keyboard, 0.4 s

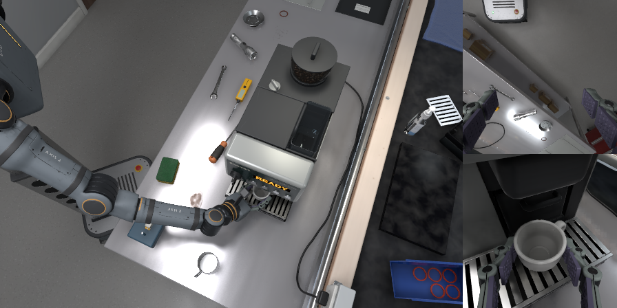R 76 1028 303, 67 50 54, 63 0 -78, 59. L -441 614 963, 0 100 0, -36 0 93, 106. Camera 1113, -2 92 40, 100 2 0

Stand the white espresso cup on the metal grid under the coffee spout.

R> f1 w1 z19
